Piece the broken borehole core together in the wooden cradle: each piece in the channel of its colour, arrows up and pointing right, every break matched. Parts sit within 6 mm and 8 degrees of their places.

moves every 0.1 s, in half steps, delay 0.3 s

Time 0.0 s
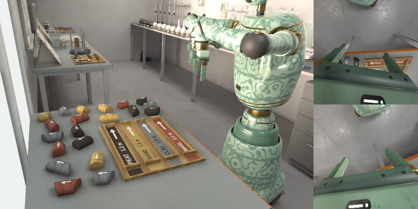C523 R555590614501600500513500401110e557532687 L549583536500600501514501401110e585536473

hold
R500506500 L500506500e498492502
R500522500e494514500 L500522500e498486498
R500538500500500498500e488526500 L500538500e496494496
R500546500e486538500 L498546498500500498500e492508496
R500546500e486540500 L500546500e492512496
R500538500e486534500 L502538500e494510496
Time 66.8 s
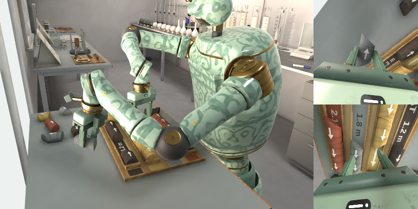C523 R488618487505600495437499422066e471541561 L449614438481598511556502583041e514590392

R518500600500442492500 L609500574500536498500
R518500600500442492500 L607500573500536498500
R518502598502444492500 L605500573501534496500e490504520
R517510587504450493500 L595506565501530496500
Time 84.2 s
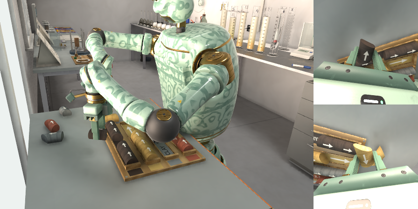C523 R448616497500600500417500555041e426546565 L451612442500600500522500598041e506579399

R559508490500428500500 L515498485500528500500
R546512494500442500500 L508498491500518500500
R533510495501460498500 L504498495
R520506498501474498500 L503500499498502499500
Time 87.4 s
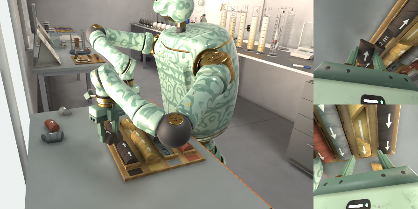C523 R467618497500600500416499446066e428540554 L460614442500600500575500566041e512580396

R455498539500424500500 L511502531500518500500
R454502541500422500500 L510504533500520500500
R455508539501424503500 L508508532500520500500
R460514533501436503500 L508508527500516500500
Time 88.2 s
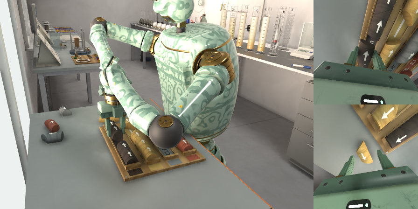C523 R449621512500600499500499400066e428535573 L463617454500600500590500544041e507584400

hold
hold
L502498501
hold
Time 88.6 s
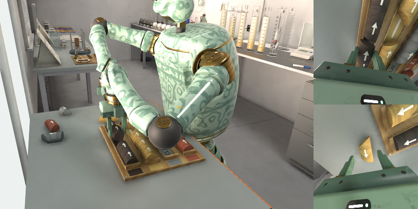C523 R446623514500600500516500401066e428535576 L464618456500600500592500540041e506585402

R503502499500502500500 L503502499500502500500
R503506499 L501508498
R501516498500502500500 L501518498500502500500
R500524500 L502526501
R499526502 L509528504
R502524501 L513524506
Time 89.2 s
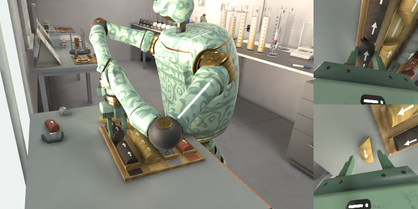C523 R446624514500600500515500401066e428536575 L464620456500600500592500539041e507587402

R502520501 L511520505
R500514500 L506516502
R500510500 L502512501
R502508501 L502508501
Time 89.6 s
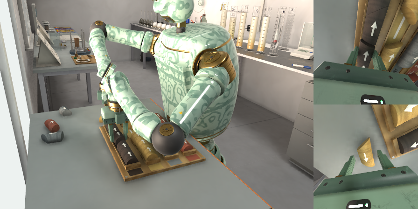C523 R446630514500600500515500401066e427540574 L466626457500600500592500539041e510592403

R502504501 L500504500
R500502500499500502467 L500504500500500500515
hold
hold
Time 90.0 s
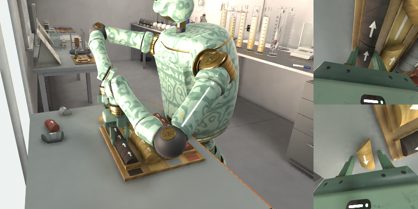C523 R446632514500600500515500401066e427541574 L466628457500600500592500539041e511594404

hold
R502496501 L502494501
R502478501 L502478501
R502458501 L500458500
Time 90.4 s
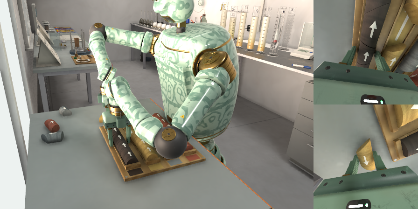C523 R446632514499600500515500401041e427541573 L466629457500600500592500539056e511594404

R503448497500504500500 L492448499500496500500
R508448492500510500500 L476452494502490501500
R517448481501522498500e507470488 L438464486504474502500e471478511
R530454465501536498500e505476467 L396476479506456502500e459492528
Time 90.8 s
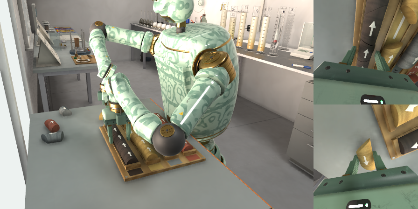C523 R446627514499600500514500401041e428537575 L466623457500600500592500539056e508587402

R542472448500554500500e500492444 L357488473506436507500e446498549
R554490436498568499500 L335496473506420511500
R558498431498574499500 L355498483505412513500
R558500431498576499500 L389498496504410515500
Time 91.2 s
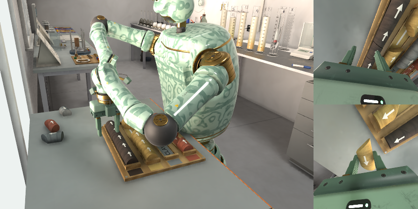C523 R450617509500600500498500400041e429532572 L453616454499600503583499556056e502584405

R561500430498574499500 L431498514502412516500
R559502434498572499500 L468500528500414515500
R551506442500564500500 L496498533500424515500
R540510452499552502500 L514498534499440513500
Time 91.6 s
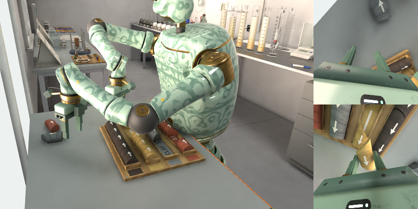C523 R463616493500600501440500420041e430537549 L420616451489599504526499597056e489581420

R529512467497536501500 L517500527499458508500
R519510480498524499500 L512500518498472504500e498502506
R508504491 L507500509499486502500
hold
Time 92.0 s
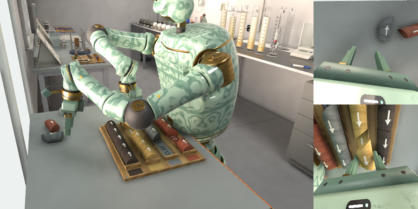C523 R474618481499600501412500453041e434541536 L420616458481598495474500597056e488581420

hold
L500498500
hold
hold
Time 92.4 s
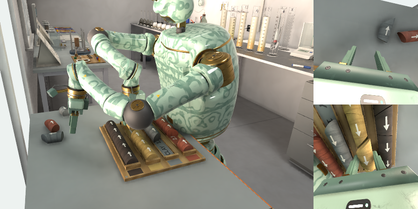C523 R475619479500600500408500460041e434542535 L421616460480598493465500594056e488581421

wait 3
R499502502500502500500
R499508502
R500518500
R502524501
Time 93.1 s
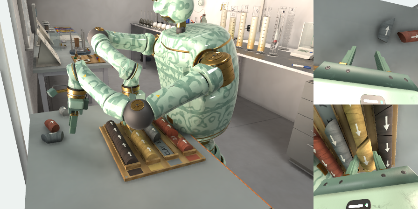C523 R475620479500600500408500460041e434543535 L421616459480598493465500594056e488581421

R506526502
R509524504
R509520504
R504514502
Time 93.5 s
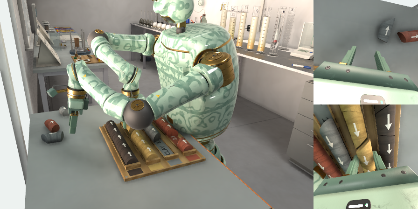C523 R475625479500600500408500461041e434546534 L421616460480598493465500594056e488581421

R502510501
R500508500
R500504500
R502502501500500500515
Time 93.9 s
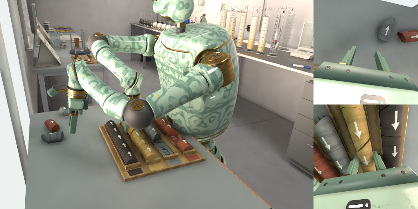C523 R476629480500600500408500460041e434548533 L421616460480598493465500594056e488581421

hold
hold
hold
hold
hold
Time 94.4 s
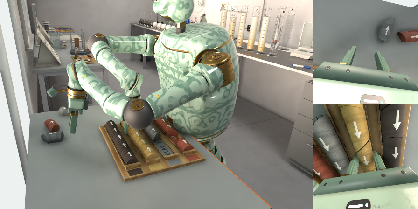C523 R476629480499600501408500460041e434549533 L421616459480598493465500594056e488581421

hold
hold
R500494500 L499498502500500500506
R500478500 L492502503
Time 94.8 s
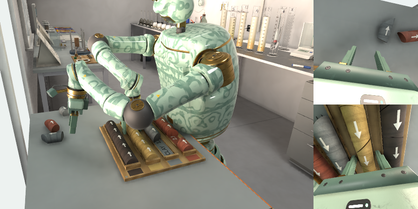C523 R476630480500600501408500460056e434549533 L421616460480598493465500594056e488581421

R500458500 L480504507
R498450504500504500500 L464504513500498500500
R491454507500510500510 L453502519
R473470517500526500500 L445504522
R456488527500544500500 L442504518499498502500
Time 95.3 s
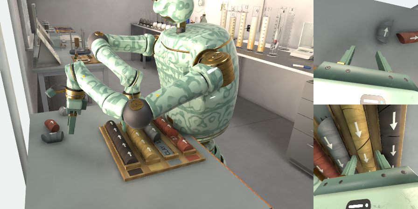C523 R476623480500600500408500461056e434544535 L418616460481598493465500594062e485581425

R433498539500562500500 L447510516
R416500549500578500500 L456516516
R409500554500586500500 L467514512
R409500554500586500500 L480510507
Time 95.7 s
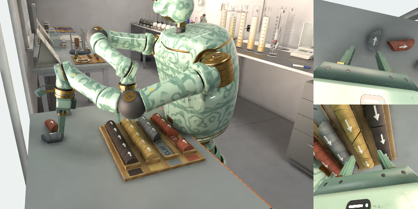C523 R470618483500600500402500479066e432542541 L407618464482598493464500593062e480578435

R410498553500586500500 L490504502499498502500
R410498553500586500500
R410498553500586500500 L500498500499500502500
R410500553502586501500
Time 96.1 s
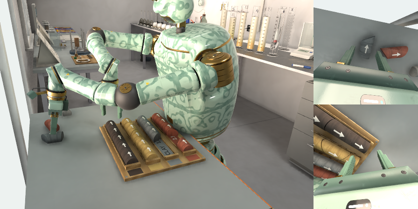C523 R448618496501600500412501548066e426546565 L400621467481598493463500593062e477575445

R410500553502586501500
R407498554499588502500
R410498553499586502500
R410498553502584501500
